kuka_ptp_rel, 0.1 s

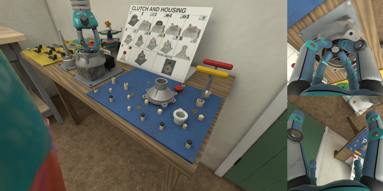R joints 121 70 -77 96 127 -109 -32, 383 -249 1301, 0 0 -100, 0 100 0, 126, tips 0 -73 123, 72 0 123, 0 72 123, -72 0 123. L joints 39 105 -64 102 -79 63 -149, 332 583 933, 0 1 -100, -91 -41 0, 21, tips 0 17 124, 17 0 123, 0 -17 123, -17 0 123. Torso joints 482. Base. Head 47 37. Camera 135 64 1089, 54 58 -61, 73 -68 0

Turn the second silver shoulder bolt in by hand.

L: PTP_REL {A1 -0.06, A2 0.16, A3 0.14, A4 0.30, A5 -0.20, A6 0.00, A7 7.21}
